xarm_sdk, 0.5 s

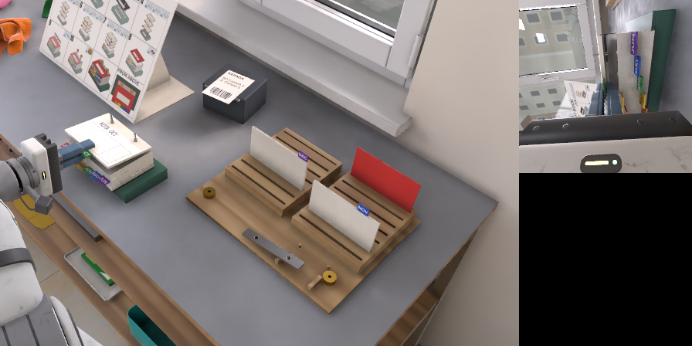R 461 379 97, 98 -17 -11, -11 2 -99, 4. Camera -30 -309 826, 62 36 -70, 56 -83 6
arm.set_servo_cartesian([460.8, 379.1, 96.6, -96.3, 0.0, -100.0])
arm.set_gripper_position(30)

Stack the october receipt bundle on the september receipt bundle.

arm.set_servo_cartesian([461.6, 378.7, 98.2, -98.9, -0.4, -100.0])
arm.set_gripper_position(150)
